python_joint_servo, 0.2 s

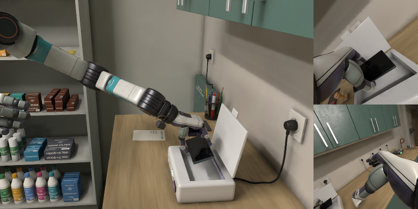R joints 22 15 -30 138 8 -67 82, 463 37 402, 39 83 -39, 91 -30 27, 93, tips 15 -10 122, 21 103 119, 4 105 123, -13 105 119, -28 101 98. L joints 18 56 -21 87 9 -60 68, 550 549 134, 21 21 -96, -68 -67 -30, 38, tips 15 -5 122, 15 -85 123, 7 -32 70, -8 -28 64, -17 -31 56. Torso joints 573. Camera 971 -171 592, -60 72 -35, 76 64 0
right.servo_j([0.392, 0.256, -0.530, 2.412, 0.141, -1.177, 1.432])
right.gripper.move(0.093)
right.move_thumb(0.015, -0.010, 0.122)
right.move_index(0.021, 0.103, 0.119)
right.move_middle(0.004, 0.105, 0.123)
right.move_ring(-0.013, 0.105, 0.119)
right.move_little(-0.028, 0.101, 0.098)
left.servo_j([0.315, 0.970, -0.362, 1.520, 0.151, -1.056, 1.188])
left.gripper.move(0.038)
left.move_thumb(0.015, -0.005, 0.122)
left.move_index(0.015, -0.085, 0.123)
left.move_middle(0.007, -0.032, 0.070)
left.move_ring(-0.008, -0.028, 0.064)
left.move_little(-0.017, -0.031, 0.056)
torso.move(0.573)

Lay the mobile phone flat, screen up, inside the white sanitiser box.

right.servo_j([0.392, 0.256, -0.530, 2.411, 0.141, -1.177, 1.432])
left.servo_j([0.386, 0.952, -0.384, 1.430, 0.250, -1.054, 1.093])
left.gripper.move(0.023)
left.move_thumb(0.016, -0.021, 0.121)
left.move_index(0.016, -0.073, 0.123)
left.move_little(-0.017, -0.031, 0.057)
